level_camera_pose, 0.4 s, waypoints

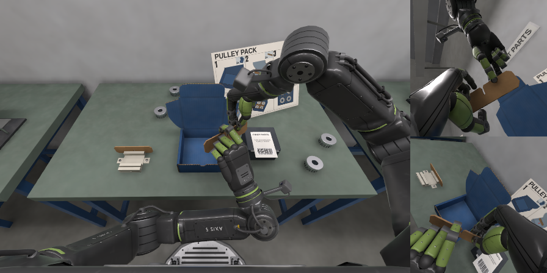R 83 338 307, -2 98 -20, -50 16 85, 0, tips 15 39 124, 24 51 126, 6 52 125, -10 41 57, -22 41 52. L 38 358 280, -49 17 85, 8 99 -15, 30, tips 16 -16 108, 16 -77 109, 6 -45 63, -10 -43 56, -22 -42 51. Base. Head 0 52. Camera 580, 0 78 62, 100 0 0
R521585327498598480450516585000t500500500i500500500m500500500r500500500l500500500 L510589320451517585508599485030t500500500i500500500m500500500r500500500l500500500 B500500500 E500500

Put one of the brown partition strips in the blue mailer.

Rt503521491i496488494m499491495r500501499l500501499 L510589320451517585508599485038t500506506i500494505m500501510r500502507l501503509
